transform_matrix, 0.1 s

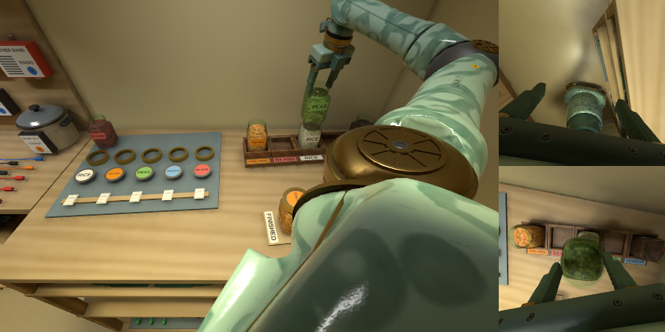R 235 -745 279, 15 -12 -98, -59 -81 1, 65. L 569 147 186, -3 0 -100, 0 -100 0, 110. Base. Head -59 45. Camera 87 -73 580, 36 -61 -70, -86 -51 0
right matrix: 0.796 -0.586 0.150 0.235 -0.575 -0.810 -0.115 -0.745 0.189 0.006 -0.982 0.279; gripper: 0.065
left matrix: 0.999 0.000 -0.032 0.569 0.000 -1.000 0.005 0.147 -0.032 -0.005 -0.999 0.186; gripper: 0.110
base: 0.000 0.000 0.000
head: -1.035 0.779

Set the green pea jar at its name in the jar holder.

right matrix: 0.796 -0.586 0.151 0.235 -0.574 -0.810 -0.117 -0.744 0.191 0.007 -0.982 0.282; gripper: 0.054
left matrix: 0.999 0.000 -0.033 0.570 0.000 -1.000 0.003 0.149 -0.033 -0.003 -0.999 0.186
base: -0.028 -0.016 0.000
